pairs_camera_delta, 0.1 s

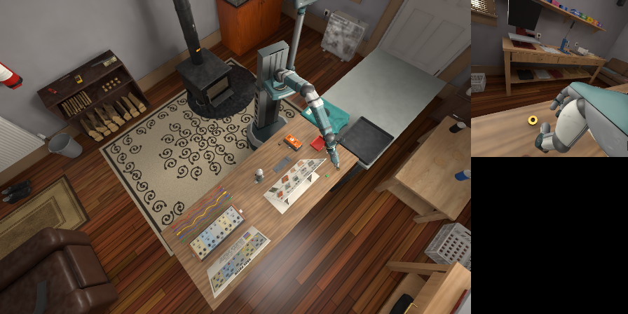R 759 43 1549, 50 40 77, -7 90 -43, 18, tips 17 24 106, 17 70 108, 6 44 74. Base. Camera 1551, -7 -42 -90

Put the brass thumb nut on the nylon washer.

position x=+13 y=+24 z=+30 rotation rx=+0.5 ry=+1.3 rz=+0.4 grip=+1 thumb thumb_x=+0 thumb_y=+1 thumb_z=+0 index index_x=+0 index_y=+0 index_z=+0 middle middle_x=+0 middle_y=+0 middle_z=+0 | base forward=+0 left=+0 turn_left=+0.0
